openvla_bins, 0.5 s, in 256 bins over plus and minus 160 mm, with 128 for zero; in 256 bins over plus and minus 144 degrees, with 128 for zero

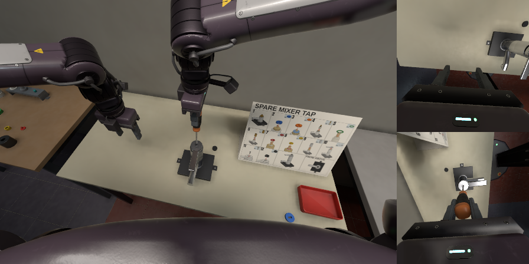R -7 -44 486, 0 57 82, -22 80 -56, 29. L -247 7 557, 0 57 82, 98 18 -12, 62. Base. Head 0 55. Camera 735, 0 -57 -82

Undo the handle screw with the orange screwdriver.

127 129 127 128 96 83 0 128 128 128 128 128 128 144 128 128 128 128 128
